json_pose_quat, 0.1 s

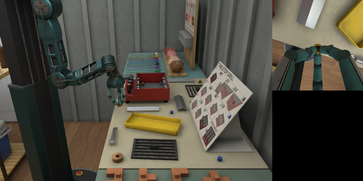R 336 141 76, 11 -1 -99, 31 -95 4, 8, tips 0 -11 153, 12 7 154, -10 6 154. Base. Camera 950 -840 627, -42 82 -39, 89 45 -3
{"arm": {"position": [0.336, 0.141, 0.076], "rotation": [0.014, 0.986, 0.158, 0.052], "gripper": 0.008, "thumb": [0.000, -0.011, 0.153], "index": [0.012, 0.007, 0.154], "middle": [-0.010, 0.006, 0.154]}, "base": [0.000, 0.000, 0.000]}

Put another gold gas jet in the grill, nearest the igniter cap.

{"arm": {"position": [0.340, 0.154, 0.086], "rotation": [0.035, 0.954, 0.267, 0.132], "gripper": 0.036, "thumb": [0.000, 0.020, 0.132], "index": [-0.025, -0.014, 0.121], "middle": [0.025, -0.015, 0.121]}}
